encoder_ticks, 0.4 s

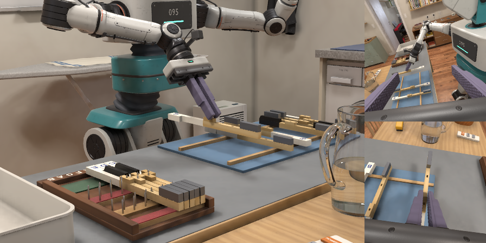R joints 106 64 -117 124 -134 65 83, 538 -304 123, 66 -11 -75, -16 -99 0, 11. L joints 73 51 -15 86 -44 106 -41, 382 221 466, -12 -92 -38, -97 18 -13, 128. Torso joints 312. Base. Camera 1412 -1457 423, -63 74 -22, 77 64 -3
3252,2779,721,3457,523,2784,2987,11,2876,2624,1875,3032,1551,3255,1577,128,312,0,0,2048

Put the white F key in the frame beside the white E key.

3258,2922,726,3360,587,2665,2762,0,2876,2624,1875,3032,1551,3256,1577,128,312,0,0,2048
